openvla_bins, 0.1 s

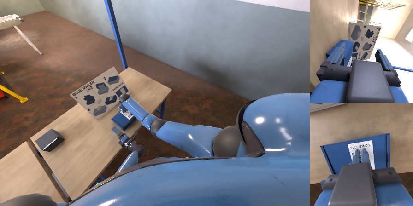R -253 60 910, -23 38 89, 61 -66 44, 9. L -280 211 772, -79 -45 42, -7 -61 -79, 94. Base. Head -17 56. Camera 881, 0 -56 -83

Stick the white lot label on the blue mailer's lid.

127 129 131 128 128 128 25 128 128 128 128 128 128 254 128 128 128 128 128
